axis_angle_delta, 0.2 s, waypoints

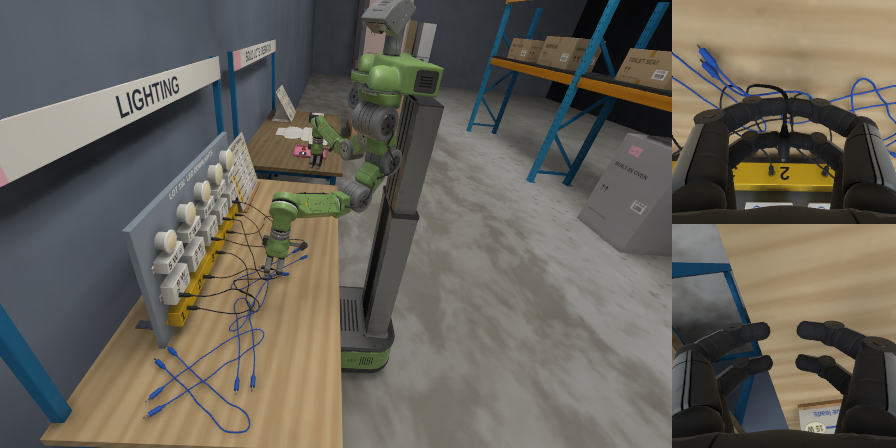R 270 -485 919, 0 0 -100, 18 98 0, 22, tips 18 -19 131, 18 19 131, -18 19 131, -18 -20 131. L 372 429 922, 13 0 -99, 0 100 0, 0, tips 18 8 131, 18 -5 131, -18 -10 130, -18 12 130. Base. Camera 243 1229 1636, -6 -84 -54, -100 1 10

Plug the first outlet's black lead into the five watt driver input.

right position: 0.0 0.0 0.0; gripper: 2.2; thumb: 0.0 0.0 0.0; index: 0.0 0.0 0.0; middle: 0.0 0.1 0.0; ring: 0.0 0.0 0.0
left position: 7.8 -0.1 1.3; rotation: 0.19 0.53 -0.83 0.1; thumb: 0.0 -1.6 -1.2; index: 0.0 2.3 -1.9; middle: 0.0 2.2 -1.5; ring: 0.0 -2.2 -1.5
base: 0.0 0.0 0.0
